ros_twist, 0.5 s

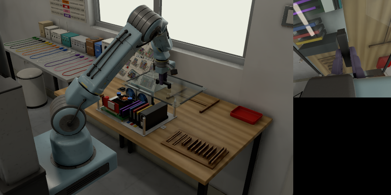R 594 33 175, 5 0 -100, 100 1 5, 15. Base. Camera -356 -781 742, 64 62 -46, 70 -72 0

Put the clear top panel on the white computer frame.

twist: {linear: {x: -0.173, y: 0.148, z: 0.003}, angular: {x: 0.00, y: 0.07, z: -0.01}}
gripper: {position: 0.000}
cmd_vel: {linear: {x: 0.000, y: 0.000}, angular: {z: 0.000}}
